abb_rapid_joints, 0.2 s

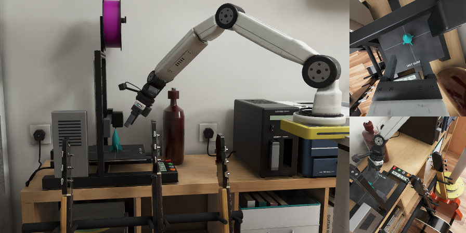R joints 41 54 76 37 23 124, 630 -386 198, 53 -14 -84, -26 -96 0, 50. Camera 647 877 406, -14 -98 -15, -99 14 0
MoveAbsJ [40.6,53.9,76.4,36.7,23.4,124.1], vmax, fine, tool0;
g_MoveTo 50.4;

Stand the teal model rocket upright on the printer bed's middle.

MoveAbsJ [41.4,49.3,81.4,37.7,23.7,122.4], vmax, fine, tool0;
